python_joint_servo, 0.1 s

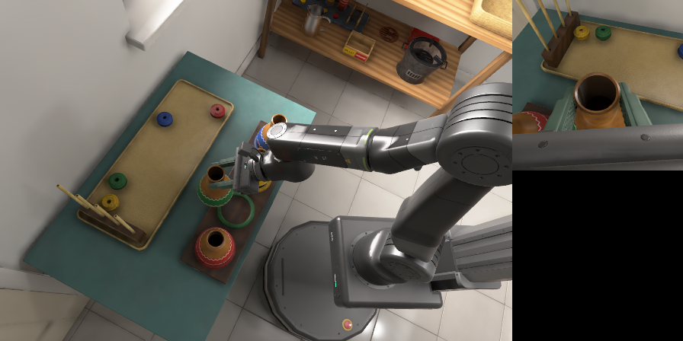R joints 30 26 105 90 21 72, 535 -180 211, 79 -4 -61, -4 -100 1, 46. Torso joints 483. Base. Camera 524 130 991, -11 -39 -91, -99 -1 13
arm.servo_j([0.524, 0.462, 1.824, 1.579, 0.370, 1.251])
arm.gripper.move(0.046)
torso.move(0.483)
base.move(0.000, 0.000, 0.000)

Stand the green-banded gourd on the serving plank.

arm.servo_j([0.564, 0.415, 1.946, 1.712, 0.421, 1.069])
arm.gripper.move(0.036)
base.move(0.000, 0.000, -0.001)
